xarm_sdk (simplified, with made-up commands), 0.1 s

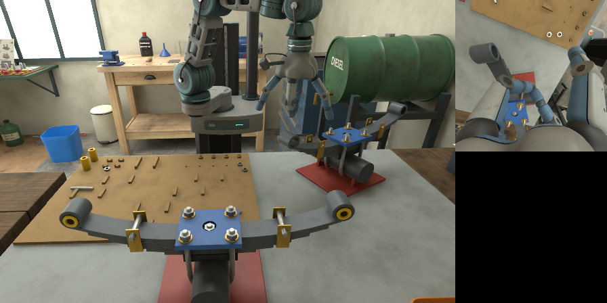R 474 227 221, -1 0 -100, -90 43 1, 0, tips 0 -9 153, 98 0 155, 0 9 154, -98 0 155. Base. Camera 1216 36 487, -89 1 -46, 2 100 -2
arm.set_servo_cartesian([474.2, 226.9, 221.1, 179.6, -0.3, -115.3])
arm.set_gripper_position(0)
arm.move_thumb(0.0, -9.4, 153.1)
arm.move_index(97.8, 0.0, 155.3)
arm.move_middle(0.0, 9.1, 153.7)
arm.move_ring(-97.9, 0.0, 155.2)
base.move(0.0, 0.0, 0.0)

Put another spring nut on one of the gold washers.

arm.set_servo_cartesian([489.3, 279.7, 231.0, 179.7, 0.2, -111.8])
arm.move_thumb(0.0, 13.1, 136.6)
arm.move_index(97.9, 0.0, 155.2)
arm.move_middle(0.0, -27.3, 121.0)
arm.move_ring(-98.0, 0.0, 155.2)
